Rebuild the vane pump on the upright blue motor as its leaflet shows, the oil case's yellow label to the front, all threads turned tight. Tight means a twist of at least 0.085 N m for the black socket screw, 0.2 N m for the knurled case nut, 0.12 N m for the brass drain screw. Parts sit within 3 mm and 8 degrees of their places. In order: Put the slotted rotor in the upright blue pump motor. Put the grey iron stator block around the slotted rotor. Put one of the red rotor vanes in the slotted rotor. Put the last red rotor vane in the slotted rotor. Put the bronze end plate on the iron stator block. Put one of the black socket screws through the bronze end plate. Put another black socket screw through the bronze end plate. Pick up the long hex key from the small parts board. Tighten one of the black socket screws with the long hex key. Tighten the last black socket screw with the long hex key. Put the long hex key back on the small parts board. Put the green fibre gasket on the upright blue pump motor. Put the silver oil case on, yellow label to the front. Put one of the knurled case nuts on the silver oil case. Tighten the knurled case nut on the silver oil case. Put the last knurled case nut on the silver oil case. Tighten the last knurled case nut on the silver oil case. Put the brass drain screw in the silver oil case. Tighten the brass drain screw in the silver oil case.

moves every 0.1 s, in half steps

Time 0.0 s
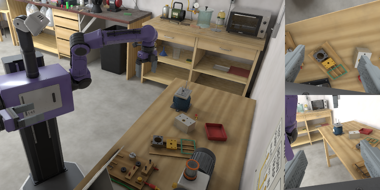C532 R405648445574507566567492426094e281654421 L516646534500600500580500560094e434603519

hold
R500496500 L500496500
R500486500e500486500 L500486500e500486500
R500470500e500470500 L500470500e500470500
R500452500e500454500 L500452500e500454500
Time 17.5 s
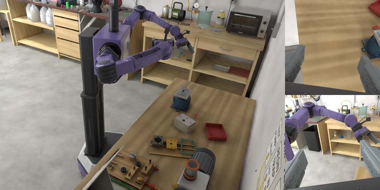C532 R540616590506507600600492495094e470622486 L603669669550564442424500435094e506613743

hold
R502500499501502502500
R510498497505506504500
R522498493509512508500
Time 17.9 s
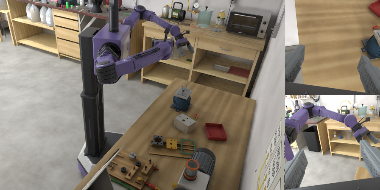C532 R541616590507506600600493493094e469622486 L603669669550564442424500435094e506613743

R538498483515520513500
R553500474520530520500e488528494
R568504460526538528500e481538492
R581514445529548534500e477544493
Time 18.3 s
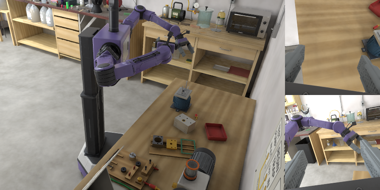C532 R547616587519498598598503481094e468626485 L603669669550564442424500434094e506613743

R594526425532556538500e469544493
R602544403531564544500
R604566379534572550500
R598592356531580557500
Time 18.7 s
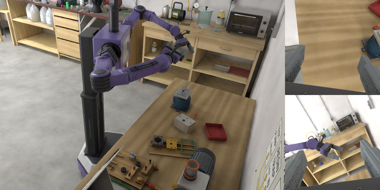C532 R564621574551489585583531454094e462633485 L603669669550564442424500435094e505613743

R583618332529586561500e436528502 Le500502500
R560644312525592564500
R530668294520596568500
R493686282514598573500e426486512 Le502500499
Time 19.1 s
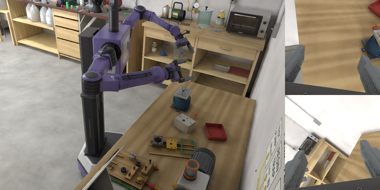C532 R578645540591507541527566430094e450637485 L603669669550564442424500435094e506613743

R450686286509596574500e429474517
R411682291503596576500e436456519
R375666303496594574500e443448518
R348646320492590572500e455442520
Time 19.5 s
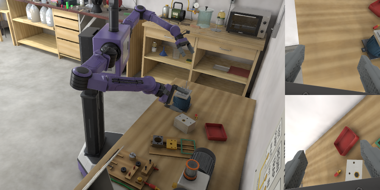C532 R566676504588547490458565437094e439631488 L603669669550564442424500435094e506613743

R328618340490584569500e463438521
R319590362486578564500e476434521
R319562384484572561500e488432520
R328540405482564555500e496436518
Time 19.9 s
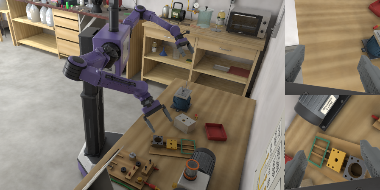C532 R536694479550572452414536464094e433619492 L603669669550564442424500435094e506613743

R344520426482556549500e505444516
R364504446482548542500e508448514
R388496460484538535500e511456511
R412490472486530528500e510464510
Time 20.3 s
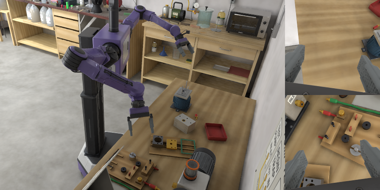C532 R513696469517575436401512488094e433610495 L603669669550564442424500434094e506613743

R437492481490522520500e511474507
R461494489494514512500
hold
hold
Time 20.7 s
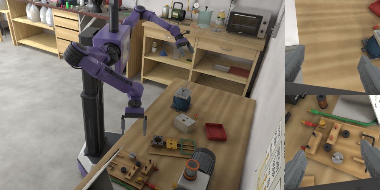C532 R503695466501572431400501500094e434606496 L603669669550564442424500434094e505613743

hold
R500502500
R499514496
R500530490500500500460
R499544486500500500460
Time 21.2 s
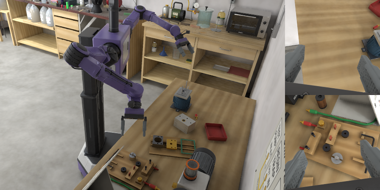C532 R502696465500572431400500500094e435607495 L603669669550564442424500435094e505613743

R501554484500502500460
R499558483500502500481
R501560484e527530479
R499552486e525524483
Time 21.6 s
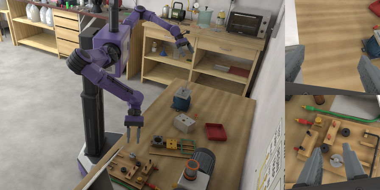C532 R502707462499572431400500501036e439613492 L603669669550564442424500435094e505613743

R499540488
R498524494
hold
hold
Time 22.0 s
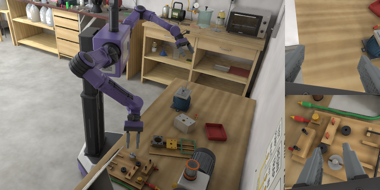C532 R502712460499572431400500501036e441615490 L603669669550564442424500435094e506613743

hold
R503512500500500500494
R504526502
R504544502
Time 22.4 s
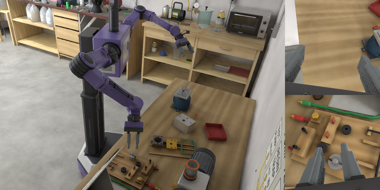C532 R502714461499572431400500501030e442617489 L603669669550564442424500435094e506613743

R501550502
R500548500
R500536500
R498522501
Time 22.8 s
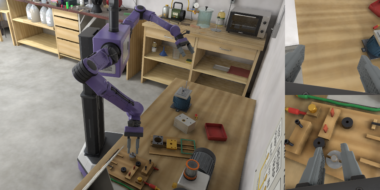C532 R503722461499572431400500501030e445622487 L603669669550564442424500435094e506613743

hold
hold
hold
R500500500500500500470
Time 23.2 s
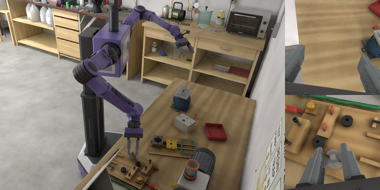C532 R502723461499572430400500501030e446623487 L603669669550564442424500435094e506613743

hold
hold
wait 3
R501482502
R505462504
